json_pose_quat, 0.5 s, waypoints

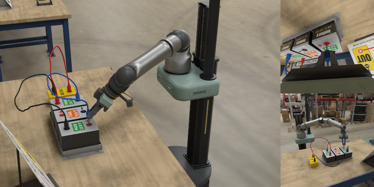R 644 464 998, 61 -22 -76, 34 94 0, 16. Base. Camera 939 1844 1824, -31 -83 -46, -94 34 0
{"arm": {"position": [0.644, 0.464, 0.998], "rotation": [0.338, 0.164, 0.925, -0.059], "gripper": 0.016}, "base": [0.000, 0.000, 0.000]}

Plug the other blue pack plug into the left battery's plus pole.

{"arm": {"position": [0.644, 0.463, 0.963], "rotation": [0.338, 0.165, 0.925, -0.059], "gripper": 0.000}}
